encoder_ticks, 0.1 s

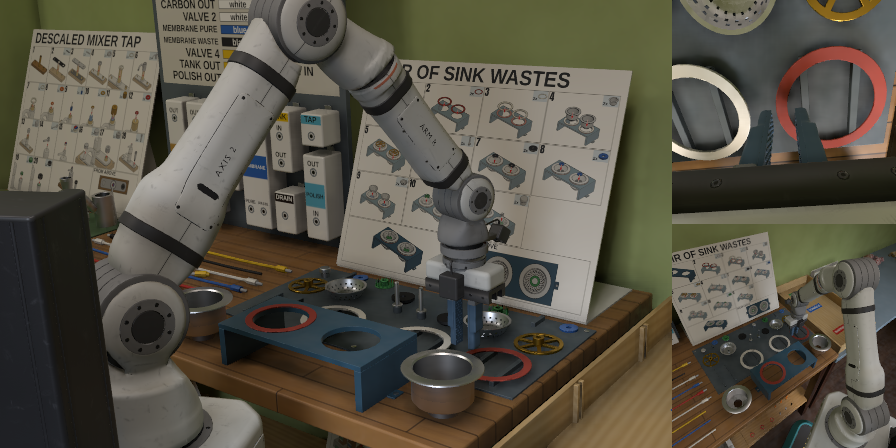R joints 42 33 109 0 38 -17, 440 -339 40, 0 0 -100, -42 -91 0, 20. Torso joints 512. Camera -828 -525 618, 92 27 -29, 27 -96 -5
2523,2426,3286,2049,2477,1857,20,512

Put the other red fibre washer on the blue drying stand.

2520,2446,3289,2049,2452,1859,20,512
